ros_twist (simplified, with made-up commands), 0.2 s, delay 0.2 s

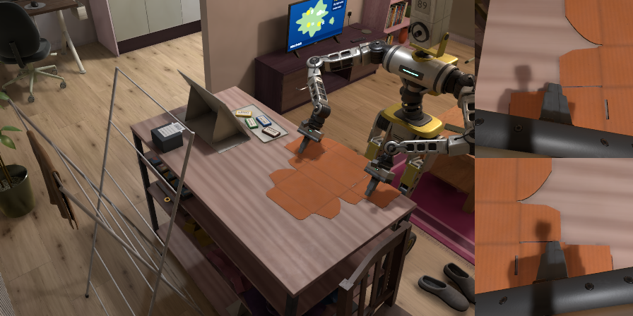R 554 -188 892, 52 -1 -85, 23 -96 16, 0. L 540 187 893, 53 5 -85, -16 -97 -15, 0. Base. Camera 1688 813 2058, -47 -62 -63, -79 61 -1

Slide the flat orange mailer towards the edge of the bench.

right_twist: {linear: {x: 0.034, y: -0.030, z: -0.056}, angular: {x: 0.09, y: 0.03, z: -0.10}}
right_gripper: {position: 0.000}
left_twist: {linear: {x: 0.032, y: 0.016, z: -0.054}, angular: {x: -0.08, y: 0.03, z: 0.11}}
left_gripper: {position: 0.000}
cmd_vel: {linear: {x: 0.000, y: 0.000}, angular: {z: 0.00}}
